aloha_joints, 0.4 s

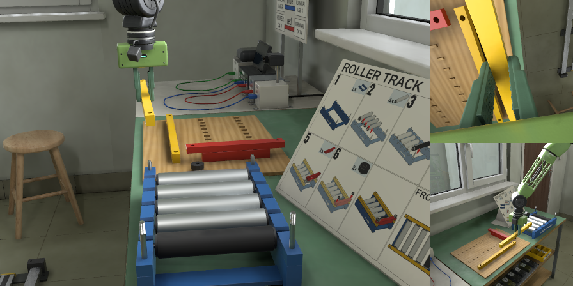R joints -12 44 105 0 31 130, 837 162 147, 0 0 -100, -88 47 0, 18. Torso joints 699. Base. Camera 248 -837 434, 59 74 -32, 78 -63 -2
[-0.206, 0.776, 1.825, -0.001, 0.537, 2.272, 0.18, 0.699, 0.000, 0.000, 0.000]

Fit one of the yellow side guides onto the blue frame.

[-0.183, 0.761, 1.868, -0.001, 0.509, 2.258, 0.00, 0.699, 0.000, 0.000, 0.000]
